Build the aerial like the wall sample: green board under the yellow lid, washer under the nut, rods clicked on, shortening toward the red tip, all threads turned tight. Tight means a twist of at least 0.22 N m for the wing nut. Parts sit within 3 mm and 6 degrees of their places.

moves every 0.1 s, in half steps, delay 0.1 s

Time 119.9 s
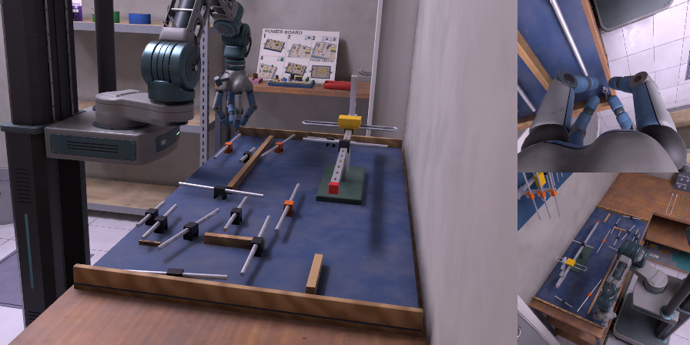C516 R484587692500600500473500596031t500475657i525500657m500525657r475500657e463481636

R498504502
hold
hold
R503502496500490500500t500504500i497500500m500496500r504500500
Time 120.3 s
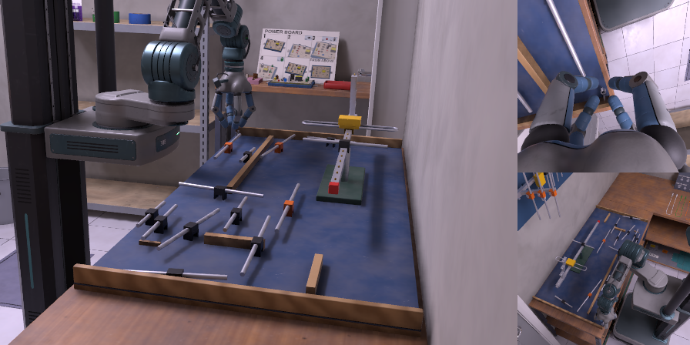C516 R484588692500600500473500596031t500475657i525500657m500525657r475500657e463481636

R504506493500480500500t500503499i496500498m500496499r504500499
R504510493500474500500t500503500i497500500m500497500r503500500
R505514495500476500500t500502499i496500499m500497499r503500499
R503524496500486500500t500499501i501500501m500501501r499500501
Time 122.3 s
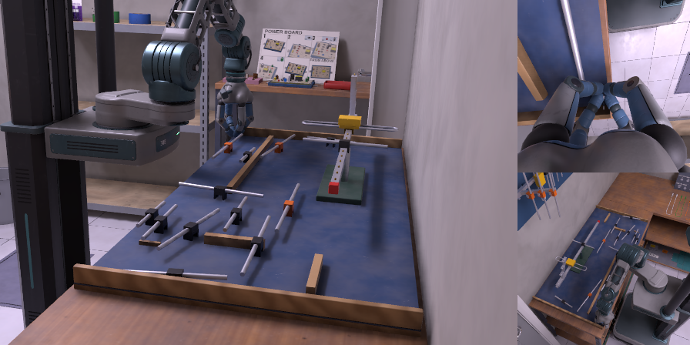C516 R485596691500600500456500590008t500486656i512500655m500513656r486500656e465484640

Rt500501500i499500500m500497499r503500499
Rt500504498i494500497m500493496r508500496
Rt500505497i493500496m500491495r509500495
Rt500505498i493500496m500491495r509500496
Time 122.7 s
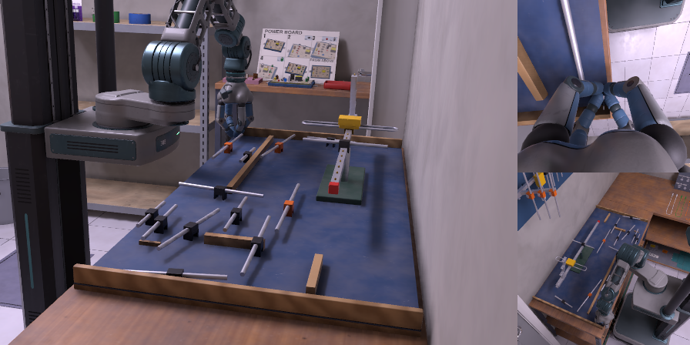C516 R485596692500600500456500590006t500488655i510500654m500513656r488500655e465484640

Rt500499501i501500501m500499500r501500500
hold
hold
Rt500501499i498500499m500496498r503500498
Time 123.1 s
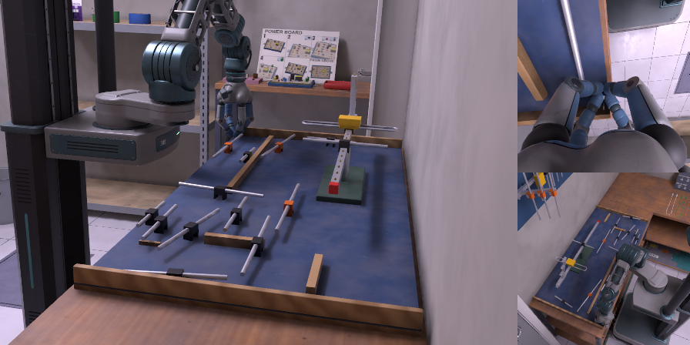C516 R485596691500600500456500590008t500487656i511500655m500514657r487500656e465484640

Rt500504498i494500497m500492496r508500496
Rt500505498i492500496m500490495r509500496
Rt500502499i497500498m500494497r505500497
Rt500499501i501500501m500499500r501500500
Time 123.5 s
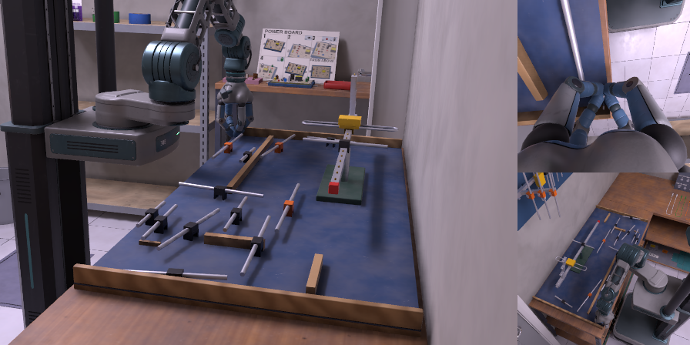C516 R485596692500600500456500590005t500488655i510500655m500513656r488500656e465484640

Rm500499500
Ri501500500m500499499
Rt500501499i498500499m500496498r504500498
Rt500504497i494500496m500492495r508500495
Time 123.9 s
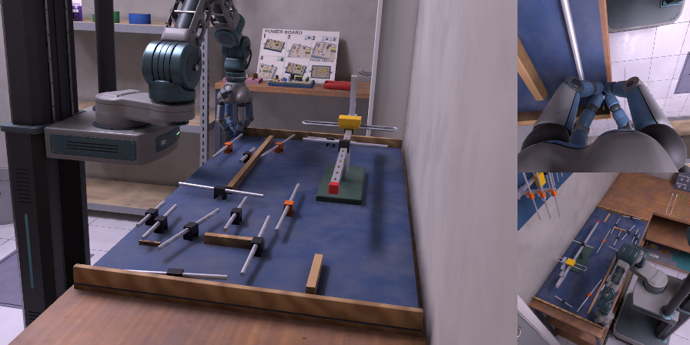C516 R485596691500600500456500590008t500487656i512500656m500514657r487500656e465484640

Rt500505497i492500496m500490495r509500495
Rt500502499i497500498m500494497r505500497
Rt500498501i501500501m500499500r501500500
hold
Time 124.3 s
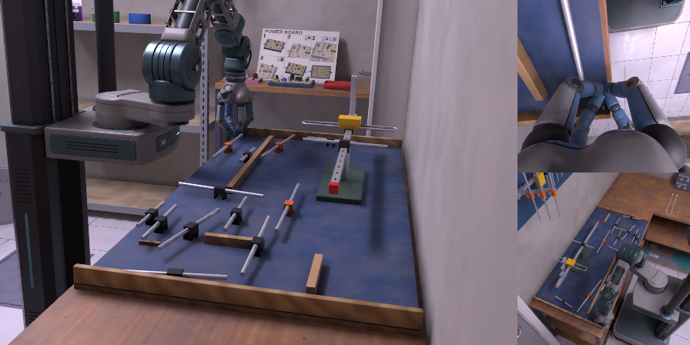C516 R485596691500600500456500590006t500488655i510500655m500513656r488500656e465484640

hold
Rt500501500i498500499m500496498r503500499
Rt500504498i494500496m500492495r508500496
Rt500505498i492500496m500490495r509500495
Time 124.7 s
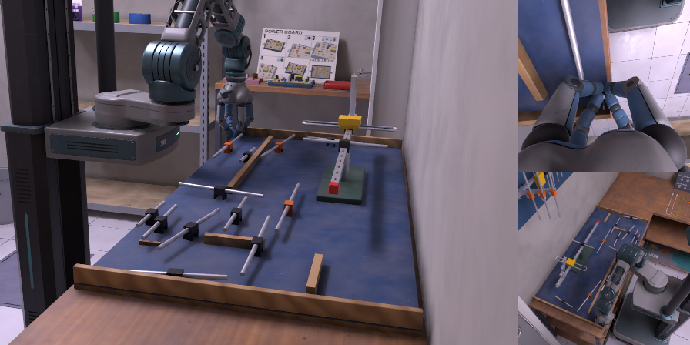C516 R485596691500600500456500590007t500487656i511500655m500513656r487500656e465484640

Rt500502499i497500498m500494497r505500497
Rt500499501i501500501m500499500r501500500
hold
Rm500498499
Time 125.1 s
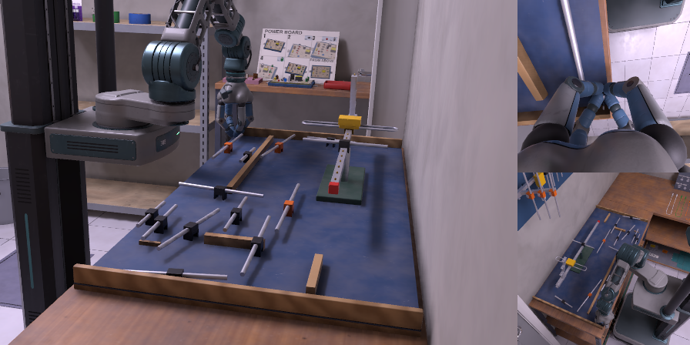C516 R485596691500600500456500590008t500487656i511500656m500514657r487500656e465484640

Rt500501499i498500499m500496498r503500498
Rt500504497i494500496m500492495r508500495
Rt500505497i492500496m500490495r509500495
Rt500502499i497500498m500494497r505500497
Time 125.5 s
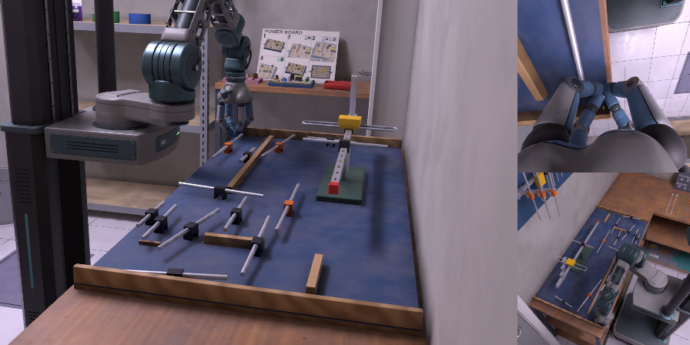C516 R485596692500600500456500590006t500488655i510500655m500513656r488500656e465484640

Rt500499501i501500501m500499500r501500500
hold
hold
Rt500501499i498500499m500496498r503500498
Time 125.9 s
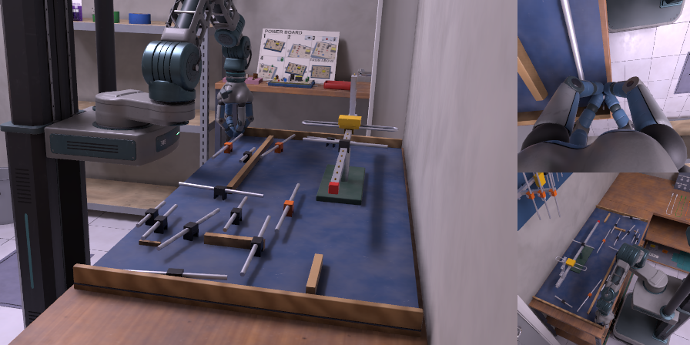C516 R485596691500600500456500590008t500487656i512500656m500514657r487500656e465484640

Rt500504498i494500497m500492496r508500496
Rt500505498i492500496m500490495r509500495
Rt500502499i497500498m500494497r505500497
Rt500498501i501500500m500499499r501500500
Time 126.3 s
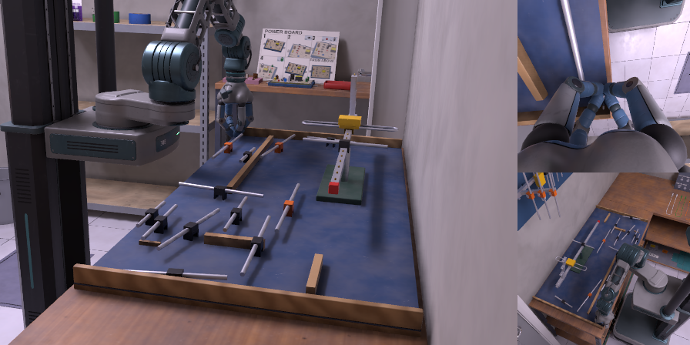C516 R485596692500600500456500590006t500488655i510500655m500513656r488500656e465484640

hold
Rt500499500
Rt500501499i498500499m500496498r503500498
Rt500504498i494500497m500491496r508500496
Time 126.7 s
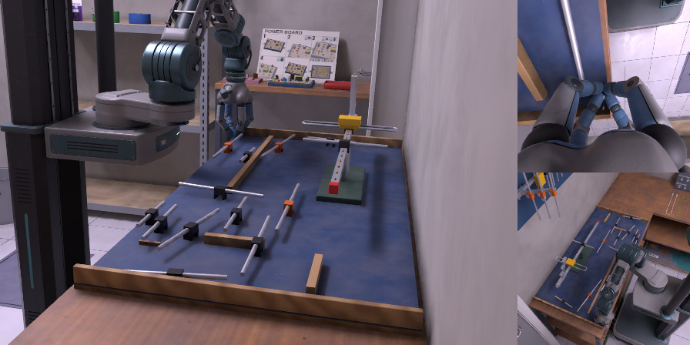C516 R485596691500600500456500590009t500486656i512500655m500514656r487500656e465484640

Rt500505498i492500496m500490495r509500495
Rt500502499i497500498m500494497r505500497
Rt500499501i502500501m500499500r501500500
hold
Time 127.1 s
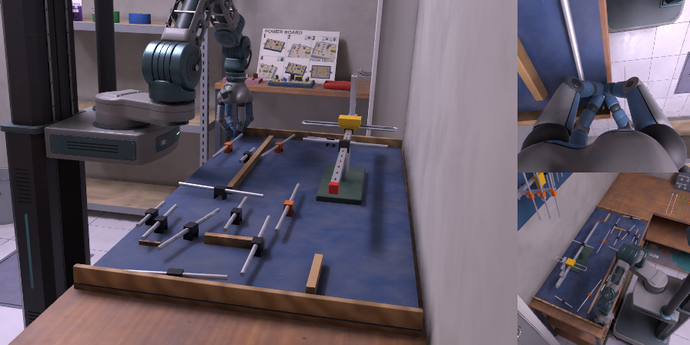C516 R485596691500600500456500590007t500487656i511500655m500513656r488500656e465484640

Rm500498499
Rt500501499i498500499m500496498r503500498
Rt500504497i493500496m500491495r508500495
Rt500505498i492500496m500490495r509500495
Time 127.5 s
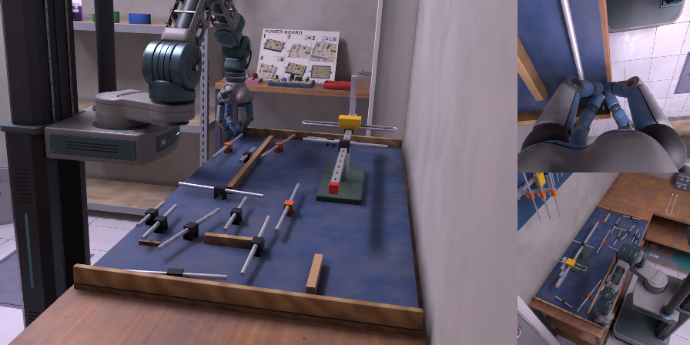C516 R485596692500600500456500590007t500488655i511500655m500513656r488500656e465484640

Rt500502499i497500498m500494497r505500497
Rt500499501i501500501m500499499r501500500
hold
hold
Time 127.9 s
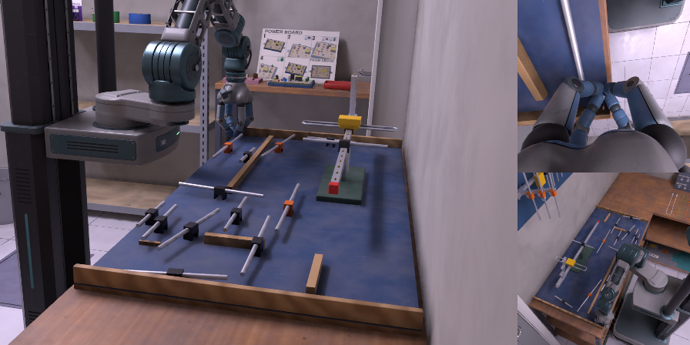C516 R485596691500600500456500590008t500487656i511500656m500514656r487500656e465484640

Rt500501499i498500499m500495498r504500498
Rt500504497i493500496m500491495r508500495
Rt500505497i492500495m500490495r509500495
Rt500502499i496500498m500493497r506500497
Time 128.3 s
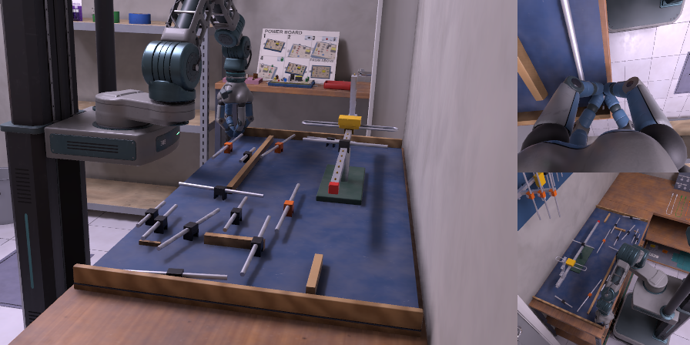C516 R485596691500600500456500590006t500488655i510500655m500513656r488500655e465484640

Rt500498501i502500501m500499500r501500500
Rr501500500
Rt500499501m500498499r501500500
Rt500502500i498500499m500495498r503500498
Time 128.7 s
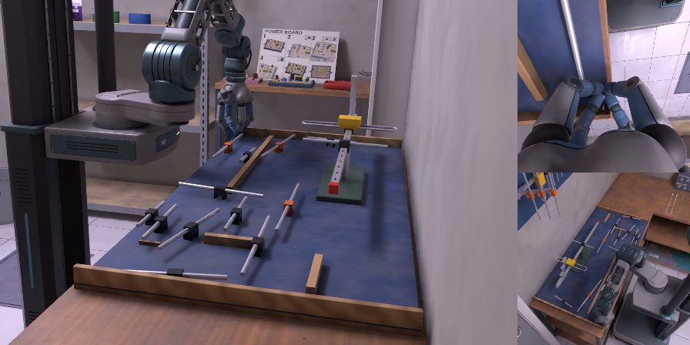C516 R485596691500600500456500590009t500486656i512500656m500514657r487500656e465484640

Rt500505498i493500497m500491496r508500496
Rt500505497i492500496m500490495r509500495
Rt500501499i498500498m500495497r504500498
Rt500498500i501500500m500499499r500500499
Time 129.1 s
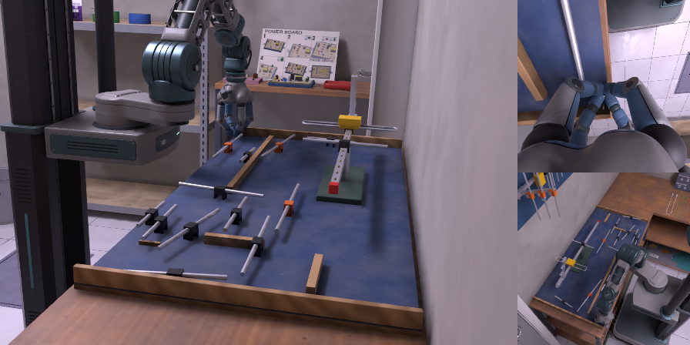C516 R485596692500600500456500590006t500488655i510500655m500513656r488500656e465484640

Rt500499501
hold
Rt500503499i496500498m500493497r506500497
Rt500505497i492500496m500490495r510500496
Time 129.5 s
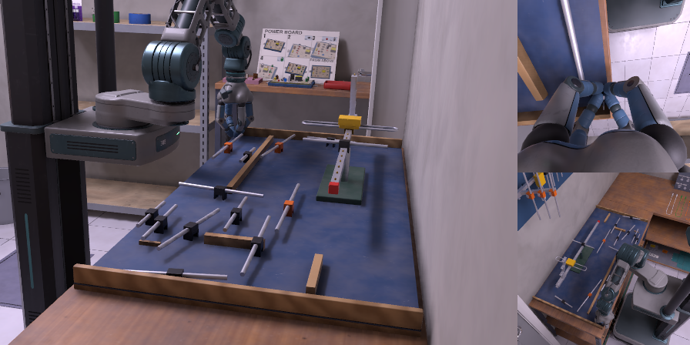C516 R485596691500600500456500590007t500487656i511500655m500513656r487500655e465484640

Rr509500496
Rt500499500i501500500m500499499r501500500
Rt500498501i502500501
Rt500499501
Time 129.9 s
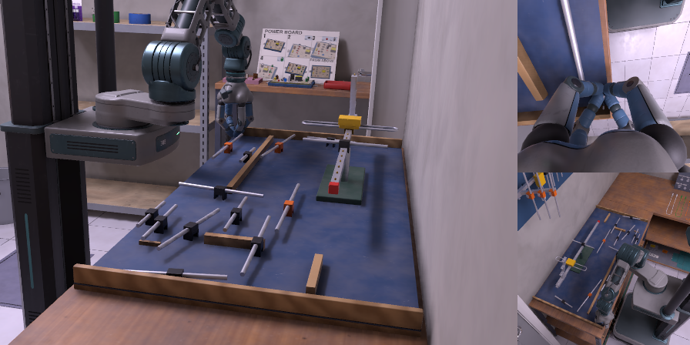C516 R485596691500600500456500590008t500487656i511500655m500514656r487500656e465484640

hold
Rt500503499i495500498m500493497r506500497
Rt500506497i492500496m500490495r509500495
Rt500505497
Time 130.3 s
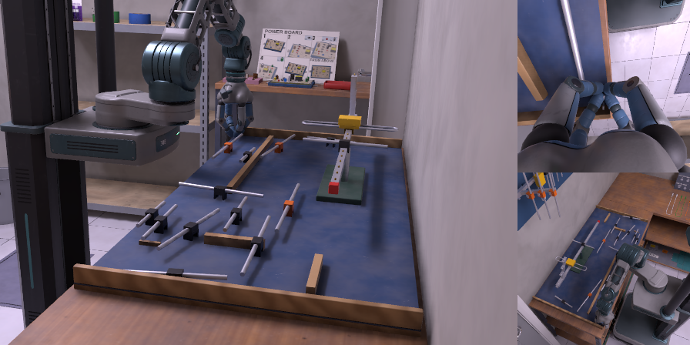C516 R485596691500600500456500590007t500487656i511500655m500513656r488500656e465484640

Rt500499501i501500501m500499500r501500500
Rt500498501
hold
Rm500498499r501500499
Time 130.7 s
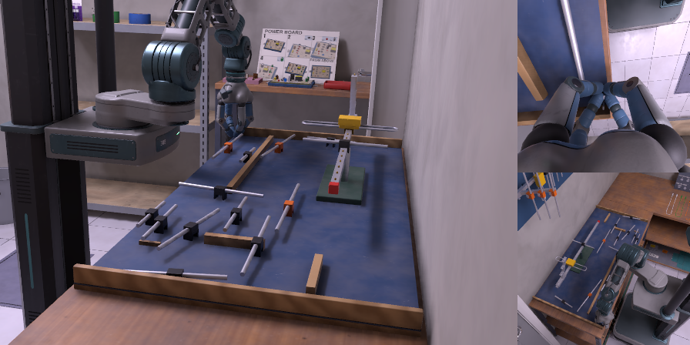C516 R485596691500600500456500590009t500486656i511500656m500514657r487500656e465484640

Rt500503498i496500497m500493496r506500497
Rt500506497i492500495m500490494r509500495
Ri493500496m500490495
Rt500499501i502500501m500499500r501500500
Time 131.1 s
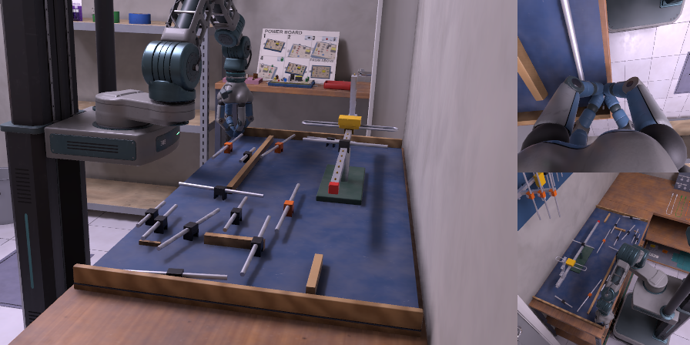C516 R485596692500600500456500590006t500488655i510500654m500513656r488500655e465484640

Ri502500501
hold
Rr501500499
Rt500503498i495500497m500493496r506500496
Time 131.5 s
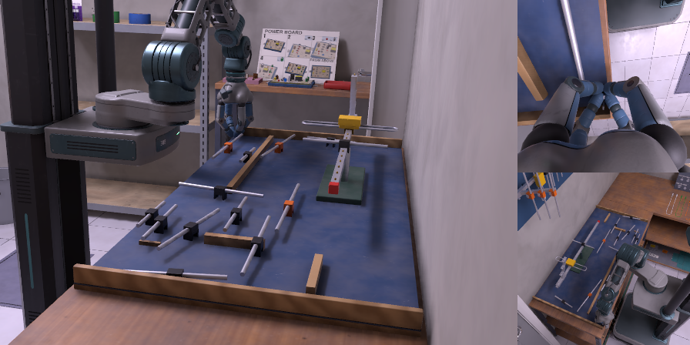C516 R485596691500600500456500590008t500487656i512500655m500514657r487500656e465484640

Rt500505497i492500496m500490495r509500495
Rm500490495
Rt500499501i501500501m500499500r501500500
Ri502500501m500499499
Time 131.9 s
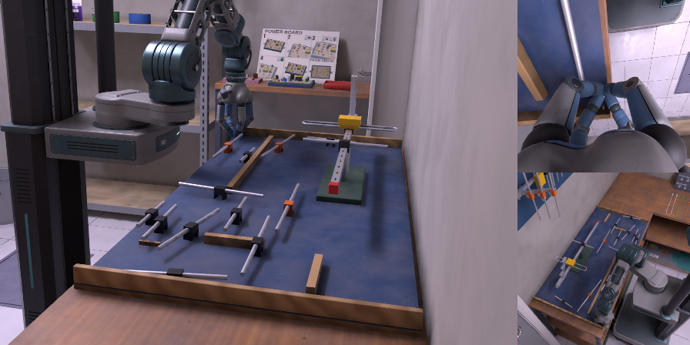C516 R485596691500600500456500590007t500488656i510500655m500513656r488500656e465484640

Rr501500500
hold
Rt500503498i495500498m500493497r506500497
Rt500505497i492500496m500490495r509500495
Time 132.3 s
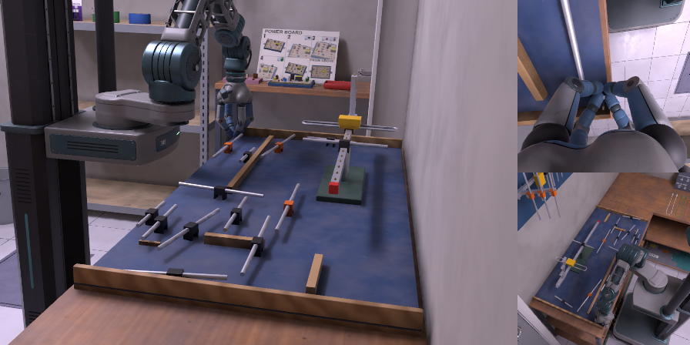C516 R485596691500600500456500590009t500487656i512500656m500514656r487500656e465484640

hold
Rt500499501i501500501m500499500r501500500
Ri502500501
Rm500498499
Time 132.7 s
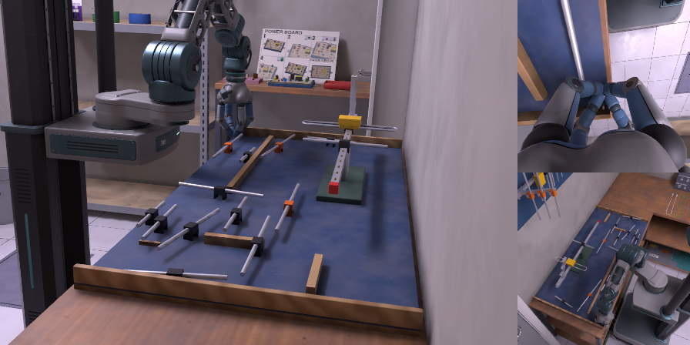C516 R485596691500600500456500590008t500487656i511500656m500514657r487500656e465484640

Rr501500499
R498498500500502500500t500503498i495500497m500493496r506500496
R498498500500508500500t500505497i492500496m500490495r509500495
R498498500500520500500t500505497i492500496
